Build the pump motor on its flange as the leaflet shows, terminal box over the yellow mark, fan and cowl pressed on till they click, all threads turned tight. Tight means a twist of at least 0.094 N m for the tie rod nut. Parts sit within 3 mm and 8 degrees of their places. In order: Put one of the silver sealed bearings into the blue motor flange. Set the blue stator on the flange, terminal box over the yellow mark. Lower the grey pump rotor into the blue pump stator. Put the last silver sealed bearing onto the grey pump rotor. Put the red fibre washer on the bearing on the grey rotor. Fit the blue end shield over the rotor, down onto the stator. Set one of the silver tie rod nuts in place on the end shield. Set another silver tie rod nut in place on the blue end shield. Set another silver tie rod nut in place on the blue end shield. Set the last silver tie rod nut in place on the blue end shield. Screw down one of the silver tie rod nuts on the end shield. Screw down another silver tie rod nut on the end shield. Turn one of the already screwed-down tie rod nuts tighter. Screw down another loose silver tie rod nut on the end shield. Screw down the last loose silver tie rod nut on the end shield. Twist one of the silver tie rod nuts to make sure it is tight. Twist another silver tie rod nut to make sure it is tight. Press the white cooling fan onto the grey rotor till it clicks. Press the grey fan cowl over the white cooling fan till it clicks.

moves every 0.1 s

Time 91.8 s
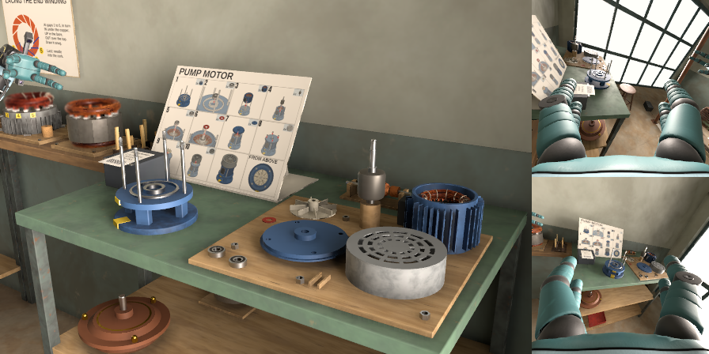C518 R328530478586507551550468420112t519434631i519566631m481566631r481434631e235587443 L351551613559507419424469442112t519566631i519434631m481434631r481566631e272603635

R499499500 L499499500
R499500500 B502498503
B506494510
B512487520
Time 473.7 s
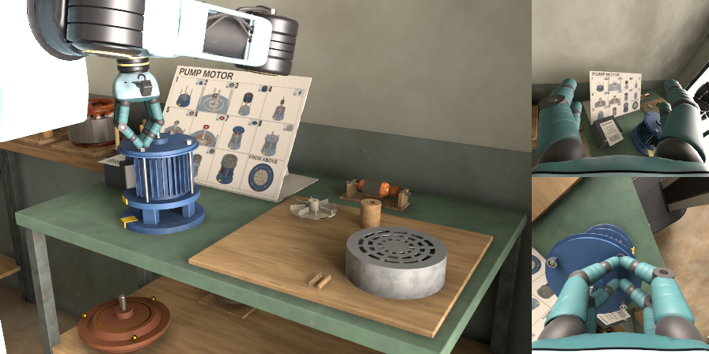C518 R436570521500600500409500459000t518494630i519507630m481505631r481494631e498521478 L369516583593507535535468412112t519566631i519434631m481434631r481566631e326568513

Rt501508497i500486494m500485492r500514493
Rt501509496i500485493m500484491r500515492
Rt501510495i500484492m500483490r500517491
Rt501511495i500483491m500482489r500518490
R501505499501502501500t501512495i500482491m500481489r500519490
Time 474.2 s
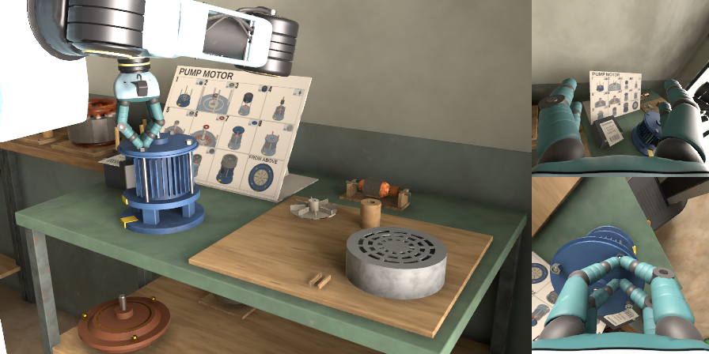C518 R436570521501600500406500465000t518493630i519507630m481504631r481494631e498521478 L369516583593507535535468412112t519566631i519434631m481434631r481566631e326568513

R502506499501510501500t501513494i500480490m500480488r500520489
R503506500501517501500i500479489m500479487r500521488
R503506500500516500500t501514493i500478488m500478486r500522487
Rt501515492i500477487m500476485r500523486
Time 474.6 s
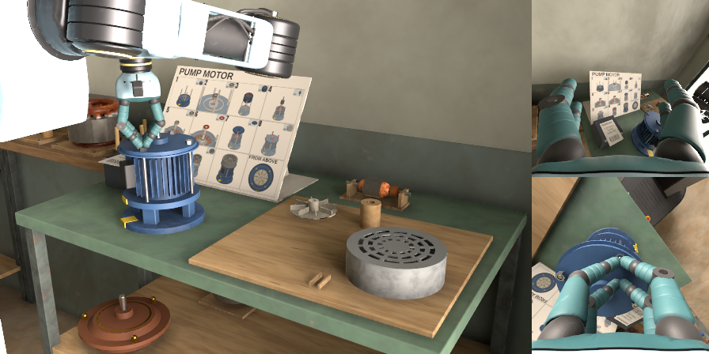C518 R437570522500600499402500479000t517493630i519507630m481504631r481494630e498522477 L369516583593507535535469412112t519566631i519434631m481434631r481566631e326568513

Rt501516492i500476486r500524485
R501506499i500475485m500475483r500525484
Rt501517490i500474484m500474482r500526483
Rt501517491m500473482
R501505499t501512494i500480489m500481488r500519489
R501503499t501503498i500494497m500496496r500505496
R501500499t501495501i500504501m500506500r500495500
R501497499t501494502i500505502m500507501r500494501
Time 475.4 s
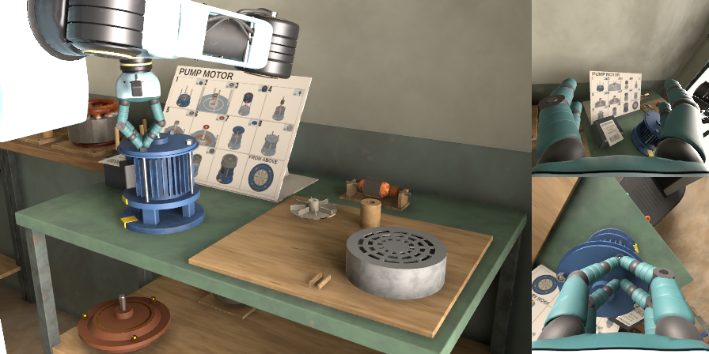C518 R437570522500600499402500480000t518493630i519507630m481506630r481494630e498522477 L369516583593507535535468412112t519566631i519434631m481434631r481566631e326568513

R501494499t501494502i500506502
R500492498t501496501i500506502
R500494498t500499500i500503500
Rt500501500i500500499
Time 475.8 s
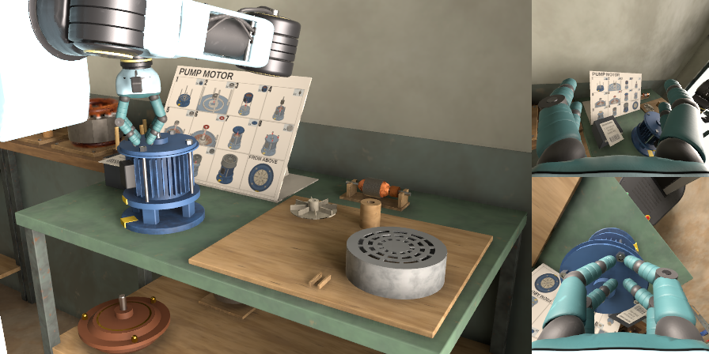C518 R437568522500600499402500481010t519487631i519513632m481511631r481488631e498521477 L369516583593507535535468412112t519566631i519434631m481434631r481566631e326568513

Ri500499500
Ri500499500
hold
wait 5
R500490499
